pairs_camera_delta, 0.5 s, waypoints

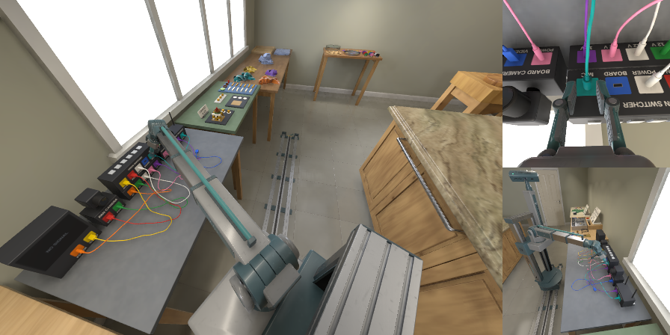R -581 -89 1001, -49 50 71, -25 70 -67, 31. Base. Camera 805, 0 -69 -73

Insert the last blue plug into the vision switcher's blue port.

position x=+69 y=-33 z=+19 rotation rx=-0.1 ry=+12.9 rz=+13.6 | base forward=+0 left=+0 turn_left=+0.0
